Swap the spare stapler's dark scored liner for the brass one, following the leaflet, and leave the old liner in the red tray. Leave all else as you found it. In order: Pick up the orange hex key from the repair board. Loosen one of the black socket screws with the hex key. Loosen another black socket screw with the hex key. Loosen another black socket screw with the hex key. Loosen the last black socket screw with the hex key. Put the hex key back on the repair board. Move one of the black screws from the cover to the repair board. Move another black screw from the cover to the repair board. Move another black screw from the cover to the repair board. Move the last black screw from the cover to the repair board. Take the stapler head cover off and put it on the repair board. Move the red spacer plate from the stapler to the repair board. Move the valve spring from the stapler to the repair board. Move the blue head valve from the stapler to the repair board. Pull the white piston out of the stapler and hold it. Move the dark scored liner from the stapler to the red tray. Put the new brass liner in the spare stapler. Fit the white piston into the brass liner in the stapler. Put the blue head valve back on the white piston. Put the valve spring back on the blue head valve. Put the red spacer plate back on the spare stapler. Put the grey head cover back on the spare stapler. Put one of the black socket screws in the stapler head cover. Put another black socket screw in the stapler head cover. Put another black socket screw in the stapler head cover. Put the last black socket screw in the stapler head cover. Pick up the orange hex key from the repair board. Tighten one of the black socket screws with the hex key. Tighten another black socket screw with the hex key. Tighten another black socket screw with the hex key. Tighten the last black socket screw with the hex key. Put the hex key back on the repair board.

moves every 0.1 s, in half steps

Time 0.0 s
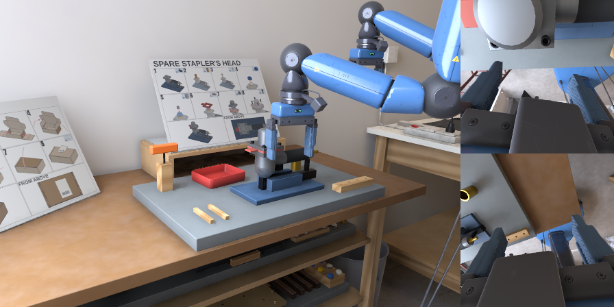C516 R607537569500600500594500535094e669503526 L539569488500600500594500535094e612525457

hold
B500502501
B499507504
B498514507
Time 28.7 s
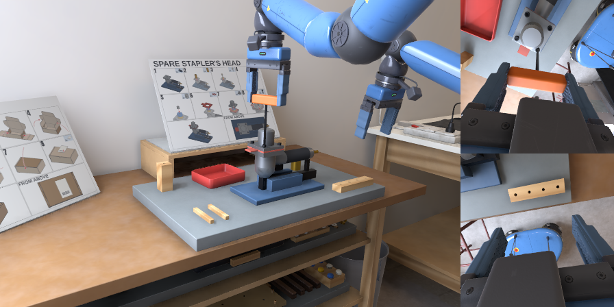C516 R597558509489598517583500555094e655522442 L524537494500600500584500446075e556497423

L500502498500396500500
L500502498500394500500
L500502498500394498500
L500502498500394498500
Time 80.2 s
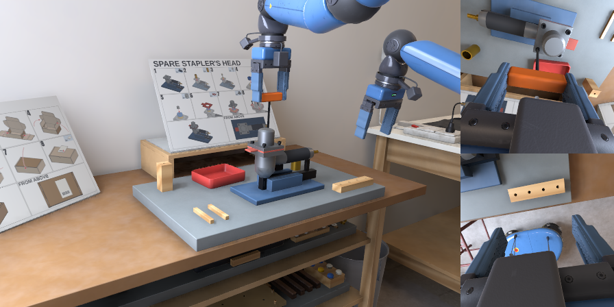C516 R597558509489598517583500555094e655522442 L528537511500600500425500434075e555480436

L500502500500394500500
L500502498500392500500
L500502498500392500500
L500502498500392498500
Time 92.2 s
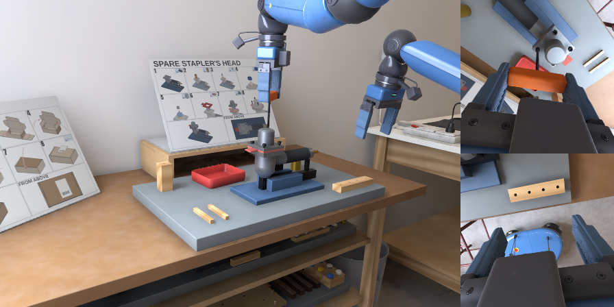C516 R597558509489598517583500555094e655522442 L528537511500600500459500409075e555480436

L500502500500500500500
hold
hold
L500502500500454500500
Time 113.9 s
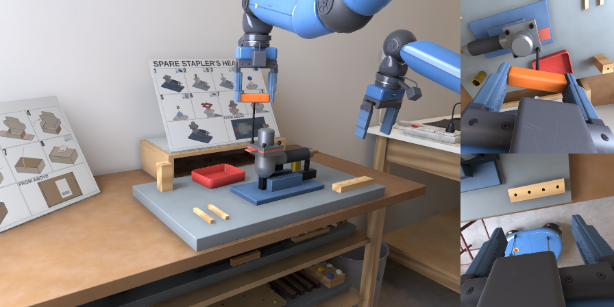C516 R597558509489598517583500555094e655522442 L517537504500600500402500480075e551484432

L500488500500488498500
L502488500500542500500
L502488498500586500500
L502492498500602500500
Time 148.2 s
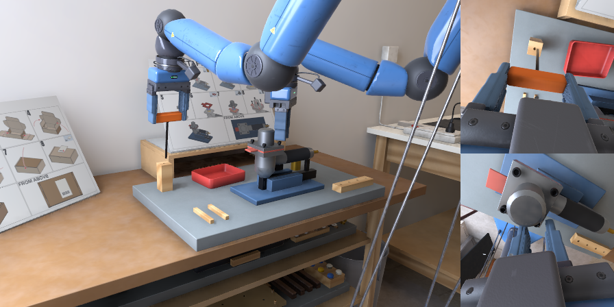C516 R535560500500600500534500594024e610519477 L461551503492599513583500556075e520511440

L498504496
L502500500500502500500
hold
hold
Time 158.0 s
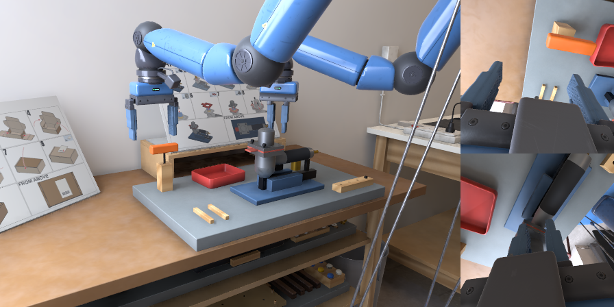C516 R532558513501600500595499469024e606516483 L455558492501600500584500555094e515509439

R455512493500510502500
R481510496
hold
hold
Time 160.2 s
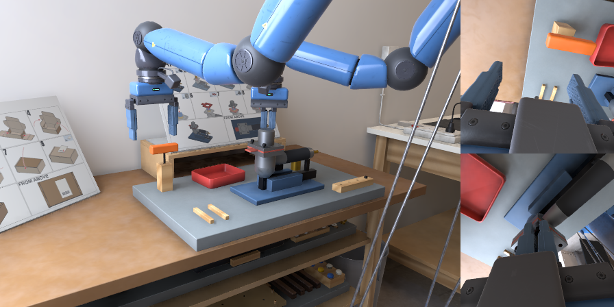C516 R527562512500600500600500494009e601514483 L455558492501600500584500555094e515509439

R500484500500506500500
R504478500500514500500
R518480502
R539490504500498500500
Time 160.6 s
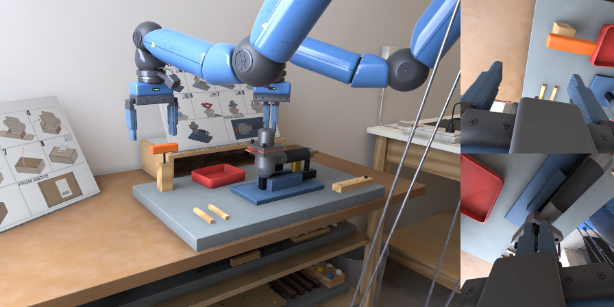C516 R530558512500600500599500488009e602514483 L455558492501600500584499555094e515509439

R563504509500486500500
R584518511500476500500
R592526512500472500500
R594530512500472500500
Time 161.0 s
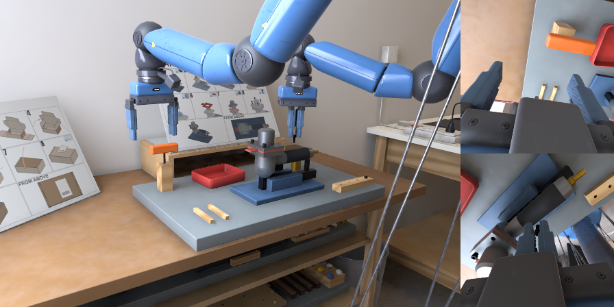C516 R549562515499600499600501507009e616520480 L455558492501600500584499555094e515509439

R592534512502472498500
R590538513502470498500
R588540513500470500500
R588540513500472500500
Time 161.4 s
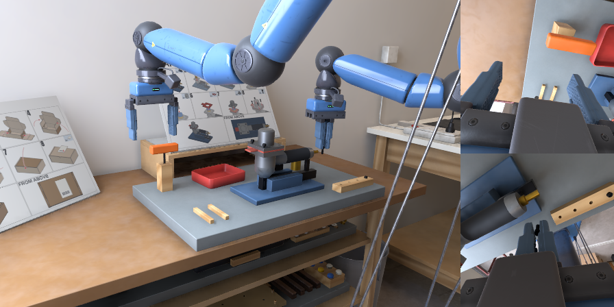C516 R569571518499600499596501529009e632524474 L455558492501600500584499555094e515509439

R588542513502472498500
R588546513502472498500
R584550511500472500500
R573552510500474500500
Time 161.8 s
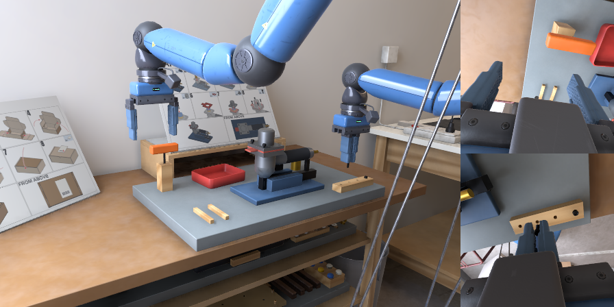C516 R588582521500600499587501549009e644525466 L455558492501600500584499555094e515509439

R553548508502482500500
R533538505502490500500
R514522501
hold
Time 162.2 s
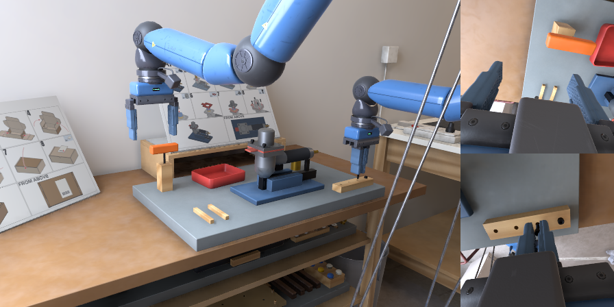C516 R594589522500600500584500555009e647525462 L455558492501600500584500555094e515509439

hold
R500498500
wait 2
R500500500
R500504500
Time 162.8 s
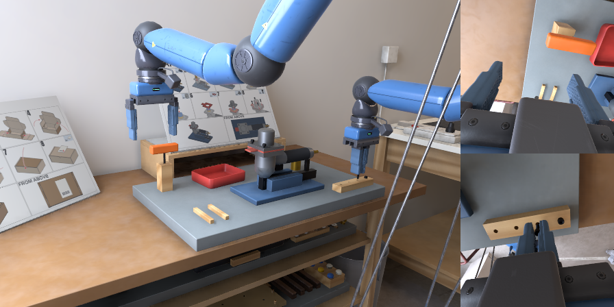C516 R594589522500600500584500555009e647525462 L455558492501600500584500555094e515509439

R502506500
R502508500
R500508500
R500510500
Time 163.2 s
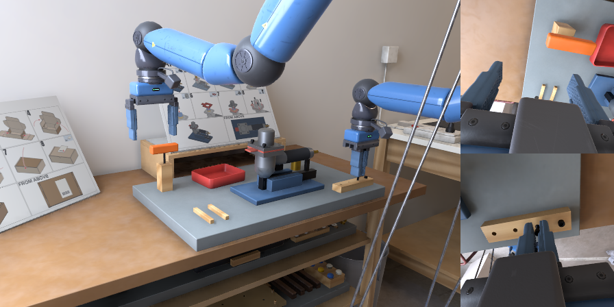C516 R594591522500600500584500555009e647525462 L455558492501600500584500555094e515509439

R500510500
R500510500
R500508500
R500506500
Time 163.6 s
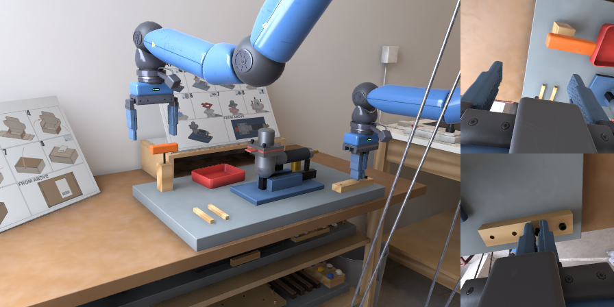C516 R594593522500600500584500555009e647525462 L455558492501600500584500555094e515509439

R500504500
hold
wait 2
R500500498500498500515
hold
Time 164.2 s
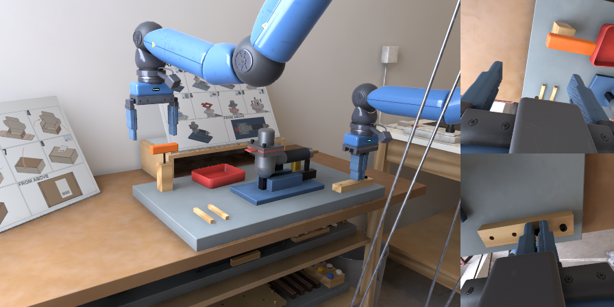C516 R594594522500600500583500555009e647525462 L455558492501600500584500555094e515509439

hold
hold
hold
hold
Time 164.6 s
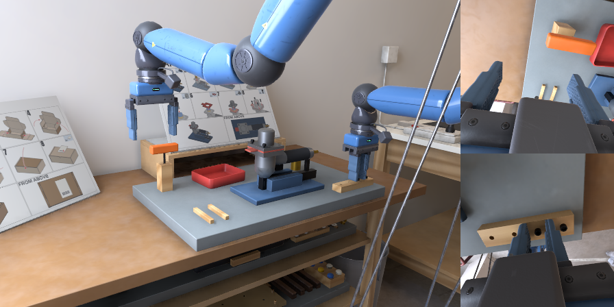C516 R594594522500600500583500556024e647525462 L455558492501600500584500555094e515509439

R500496500
R500488500
R492472497500504500500
R477456490500508500500
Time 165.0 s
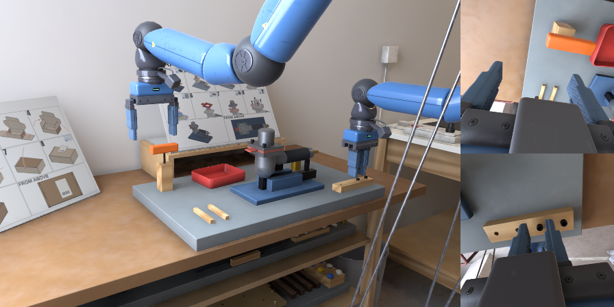C516 R592589521500600500584500554024e647525462 L455558492501600500584500555094e515509439

R458442482500514500500
R441432476500522498500
R431428473498528500500
R427430472498530500500
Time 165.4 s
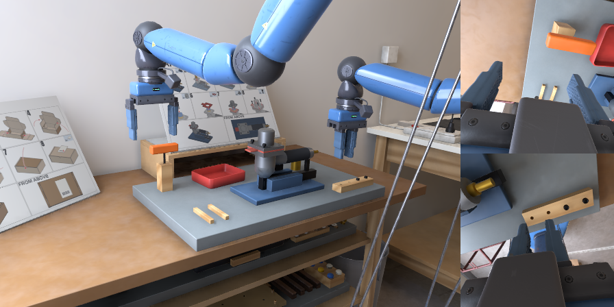C516 R579574516500600500593500538024e643525466 L455558492501600500584500555094e515509439

R424434470500532502500
R422436468500532504500
R420438468501530506500
R416440469501530508500
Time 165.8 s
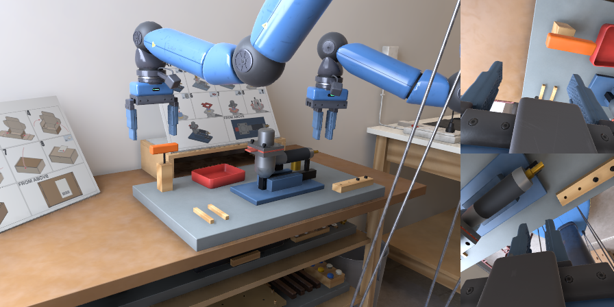C516 R561560509497600502599503515024e633524472 L455558492501600500584500555094e515509439

R414444467501530510500
R412450465499530508500
R412456465497530506500
R410464463496530504500
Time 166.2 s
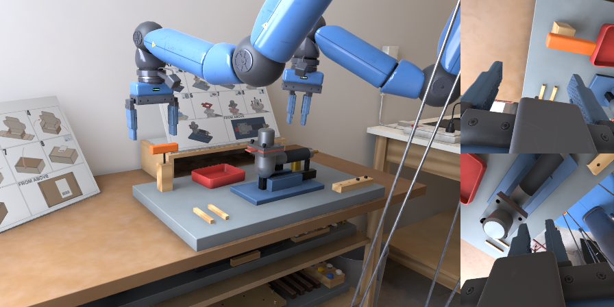C516 R542549501492600503599508491024e618521476 L455558492501600500584500555094e515509439

R412480463496528500500
R420500466496526496500
R439526474495524494500
R460548482495522492500
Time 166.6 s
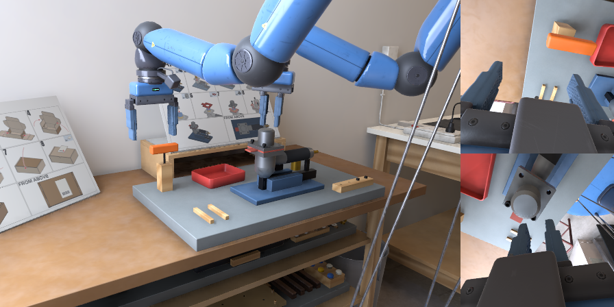C516 R526552494497600501596503471024e603516476 L455558492501600500584500555094e515509439

R479554490497514492500
R494544497500506496500
R500528500
hold
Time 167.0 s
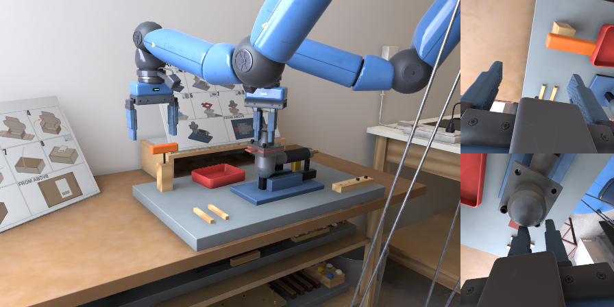C516 R524560493500600500594500467024e601515476 L455558492501600500584500555094e515509439

hold
hold
R500512498
R500522498498500500476
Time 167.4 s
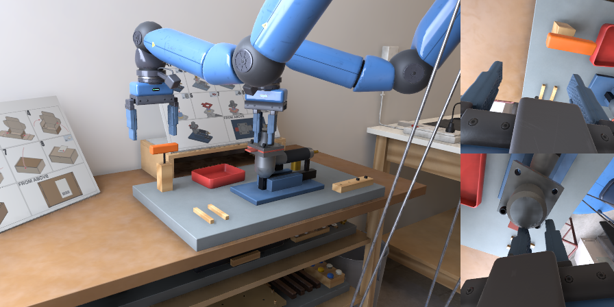C516 R524562493500600500594500467024e601515476 L455558492501600500584499555094e515509439

R502516498
R500504500500500500500
hold
hold
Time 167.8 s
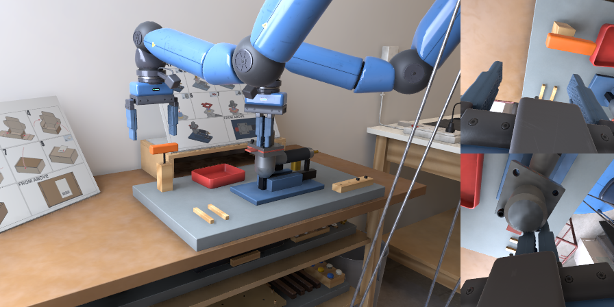C516 R524563493500600500594500467009e601515476 L455558492501600500584500555094e515509439

hold
hold
hold
R502498500500486500500
R502498500500470500500
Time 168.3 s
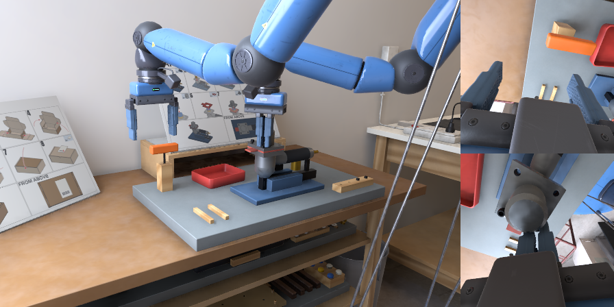C516 R524563493500600500596500471009e601515476 L455558492501600500584500555094e515509439

R502498500500464500500
R502496500500466500500
R500494500500480500500
R500488500
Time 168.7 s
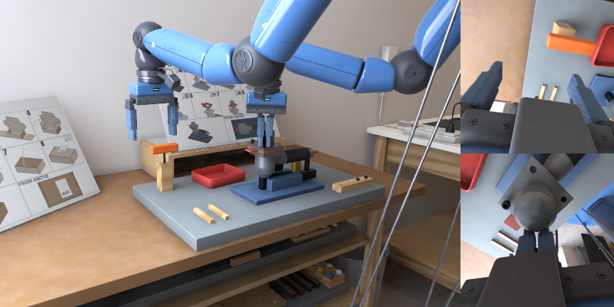C516 R524563493500600499600500493008e601515476 L455558492501600500584499555094e515509439

R500480500500506500500
R502468500502512500500
R508466499
R514462499500500500500
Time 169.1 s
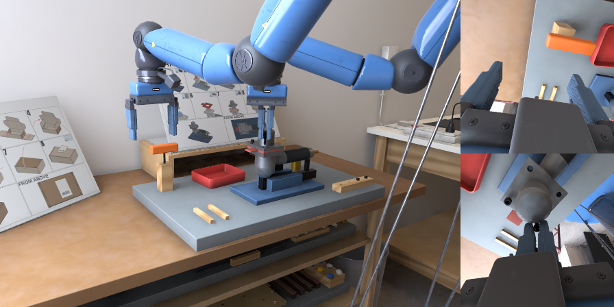C516 R524557493500600500599500488008e601515476 L455558492501600500584500555094e515509439

R534466500500492502500
R557478504500484504500
R577496508500478502500
R594514510500476500500
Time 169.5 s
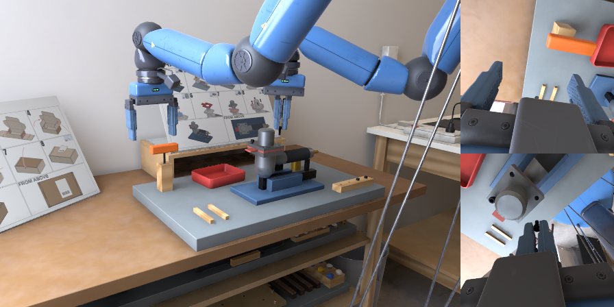C516 R536552494498600500600502499008e611519475 L455559492501600500584499555094e515509439

R596530514500474498500
R592538518502474498500
R587544523502474496500
R583548527500474496500
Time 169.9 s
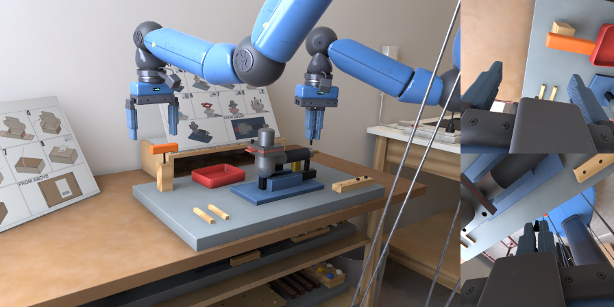C516 R557560498499600500598501520008e629524472 L455558492501600500584499555094e515509439

R580550532500474498500
R576554536500474498500
R572556539502474498500
R571558541502474500500
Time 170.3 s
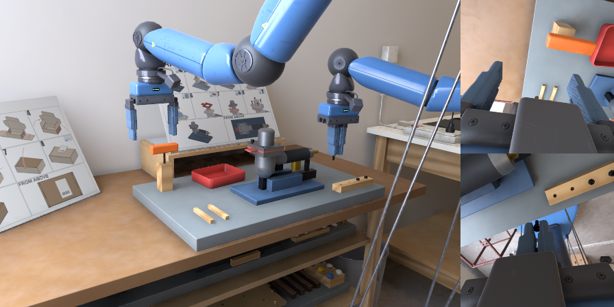C516 R574572506500600499592500539008e642525467 L455558492501600500584499555094e515509439

R567562541500476500500
R558562538500476500500
R541554530502484500500
R524542520502492500500
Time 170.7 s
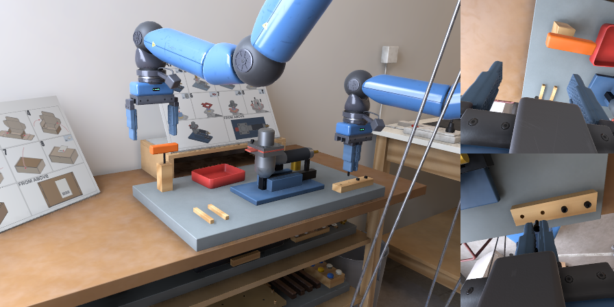C516 R587586514500600499584501554008e647525463 L455558492501600500584500555094e515509439

R509524509
hold
hold
hold
hold
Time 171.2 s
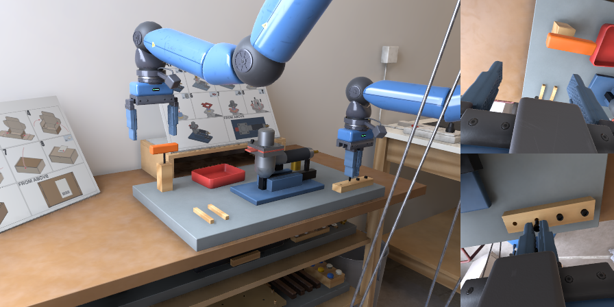C516 R588589515500600500583500555008e647525463 L455558492501600500584500555094e515509439

R500502500
R500504500
R500506500
R500508500
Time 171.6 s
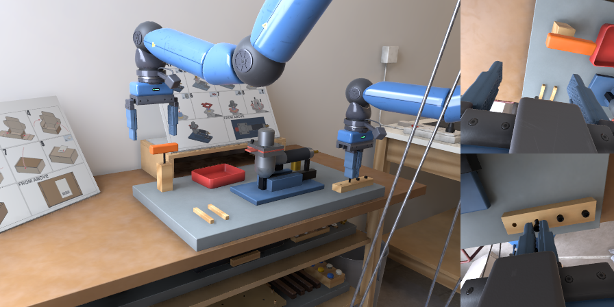C516 R588590515500600499583500555008e647525463 L455558492501600500584500555094e515509439

R500510500
R500510500
R500510500
R500508500
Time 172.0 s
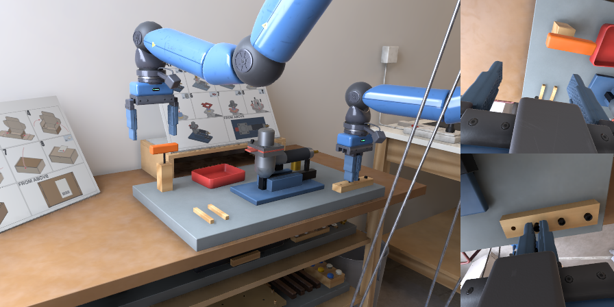C516 R588593515500600499584500555008e647525463 L455558492501600500584500555094e515509439

R500508500
R500506500
hold
R500500500
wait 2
R500500500500500500516
hold
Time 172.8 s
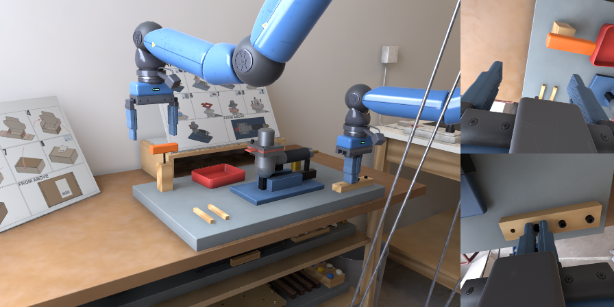C516 R588594515500600500584500555008e647525463 L455558492501600500584500555094e515509439

hold
hold
hold
hold
R502498500
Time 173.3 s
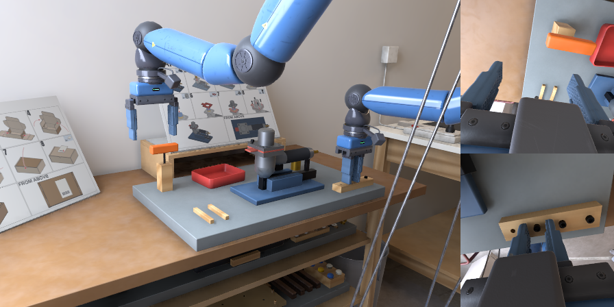C516 R588594515500600500584500555024e647525463 L455558492501600500584500555094e515509439

R502492500
R498480498
R486458501502496500500
R470438503500492500500
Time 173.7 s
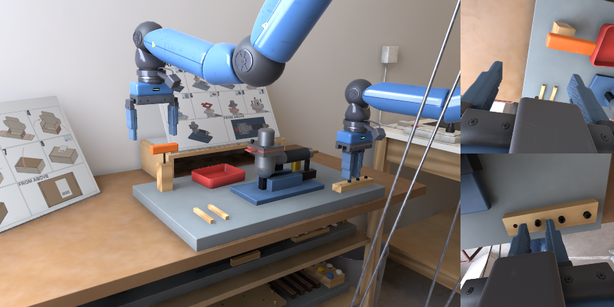C516 R586589516500600500583500556024e647525463 L455558492501600500584500555094e515509439

R450428505500486498500
R436426507500480498500
R426426508500478500500
R424428506500480500500
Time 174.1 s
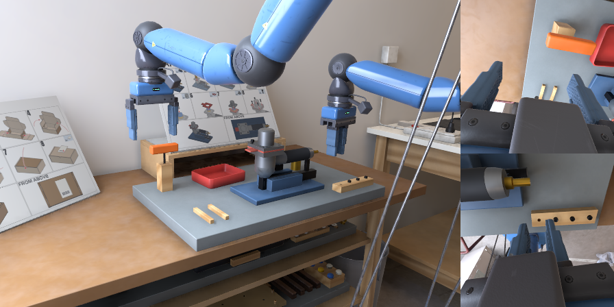C516 R573572517500600501574499567024e637525471 L455558492501600500584500555094e515509439

R422432502500480500500
R417436499500478502500
R415440495500478504500
R412444489501480506500
